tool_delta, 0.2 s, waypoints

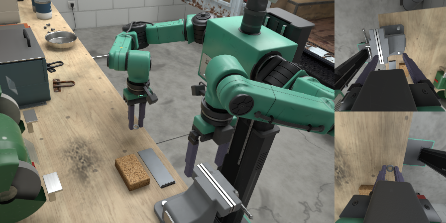R -36 648 814, 0 100 1, 87 0 49, 23. L 136 500 501, 0 100 0, -87 0 -49, 72. Camera 696, 6 58 81, 99 -10 0

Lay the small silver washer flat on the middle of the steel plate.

R446499495500500500489 L501500500500500500500
